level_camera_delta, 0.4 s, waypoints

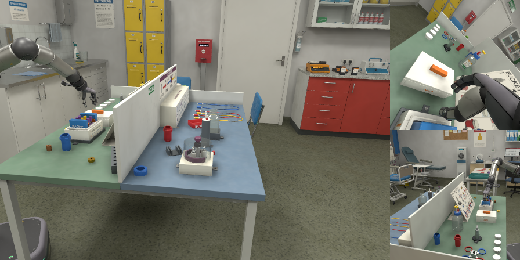R -577 411 1490, -1 100 3, 50 -2 87, 44, tips 12 11 104, 20 67 105, 5 68 105, -8 34 55. Base. Camera 560, 1 34 94, 100 -3 0

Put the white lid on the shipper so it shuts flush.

R500542613496446497501t500500500i500500500m500500500r500500500 B500500500
